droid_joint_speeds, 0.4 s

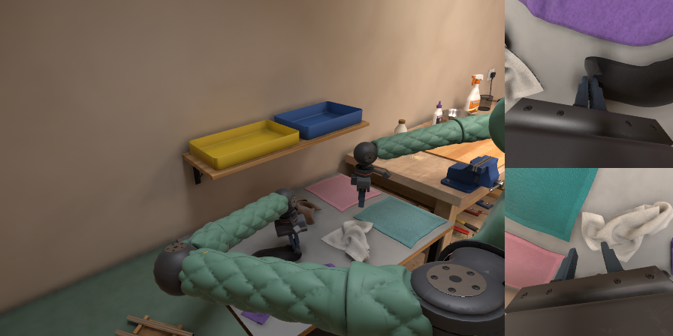R joints 95 61 -104 120 87 -80 19, 659 -300 134, 0 0 -100, -64 77 0, 44. L joints 80 33 -96 105 87 -74 37, 702 13 42, -11 -16 -98, 55 81 -19, 5. Torso joints 647. Camera -49 678 856, 75 -50 -43, -57 -82 -6

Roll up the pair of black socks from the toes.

[0.00, 0.00, 0.00, 0.00, 0.00, 0.00, 0.00, 0.60, -0.16, 0.14, 0.22, -0.14, 0.47, 0.11, -0.42, 0.97, -0.001]
